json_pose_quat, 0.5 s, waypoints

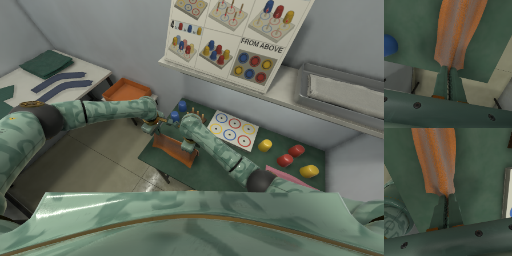R 366 -2 120, 4 -2 -100, 90 -44 4, 4. L 454 176 121, 5 -2 -100, -89 46 -5, 4. Base. Head 0 58. Camera 90 1 746, 53 0 -85, 0 -100 0
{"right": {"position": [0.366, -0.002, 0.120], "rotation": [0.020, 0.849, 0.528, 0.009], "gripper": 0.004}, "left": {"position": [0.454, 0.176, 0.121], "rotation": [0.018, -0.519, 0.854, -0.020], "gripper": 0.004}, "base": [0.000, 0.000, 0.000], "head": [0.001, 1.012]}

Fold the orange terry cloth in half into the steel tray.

{"right": {"position": [0.354, -0.028, 0.167], "rotation": [0.047, 0.817, 0.574, 0.030], "gripper": 0.002}, "left": {"position": [0.421, 0.157, 0.167], "rotation": [0.038, -0.565, 0.823, -0.050], "gripper": 0.002}}
